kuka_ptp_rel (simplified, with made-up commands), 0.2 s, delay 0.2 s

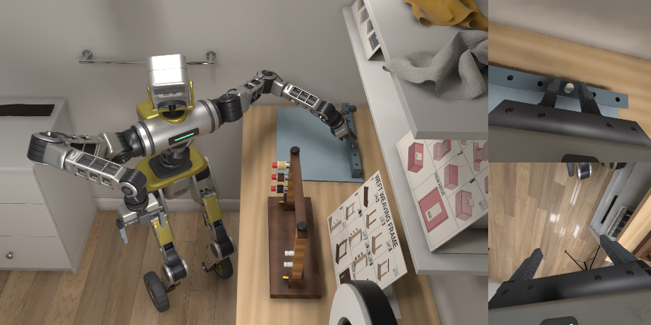R joints -24 129 35 112 -55 81 -140, 376 -275 272, 0 0 -100, 0 100 0, 110. L joints 108 124 -113 99 -129 50 45, 243 721 93, 38 55 -74, 83 -56 0, 36. Torso joints 385. Base. Camera 1340 -509 1437, -62 38 -68, 53 85 0

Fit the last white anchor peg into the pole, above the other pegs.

L: PTP_REL {A1 0.08, A2 -0.17, A3 -0.40, A4 -0.26, A5 -0.14, A6 -0.30, A7 0.19}
